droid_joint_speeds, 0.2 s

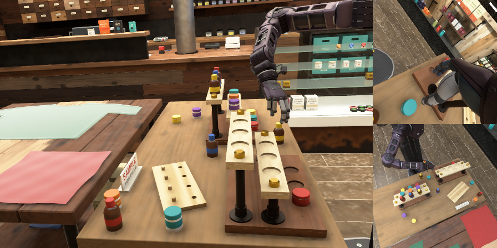R joints 90 72 -115 116 110 -39 -53, 380 -199 142, 1 1 -100, 18 98 1, 63, tips 12 1 105, 20 77 105, 5 77 105, -8 34 55, -18 33 50. Torso joints 725. Base. Camera 987 562 477, -34 -88 -34, -92 38 -7

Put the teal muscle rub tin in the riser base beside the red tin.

[-0.15, 0.00, -0.35, -0.45, 0.38, 0.31, -0.71, 0.21, 0.000, 0.000, 0.000, 0.000, 0.000, 0.000, 0.000, 0.000, 0.000, 0.000, 0.000, 0.000, 0.000, 0.000, 0.000, -0.013, 0.000, 0.000, 0.00]
